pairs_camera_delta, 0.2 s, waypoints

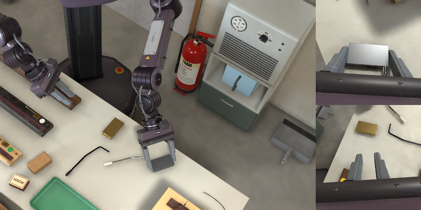R -286 -23 1294, 58 58 58, -22 79 -57, 22. L 12 186 1331, 20 95 24, -91 27 -31, 75. Camera 1208, 11 -57 -82

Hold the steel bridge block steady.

R: position x=+0 y=+0 z=+0 | L: position x=-3 y=-19 z=-24 rotation rx=-0.1 ry=-0.1 rz=+0.4 grip=-10
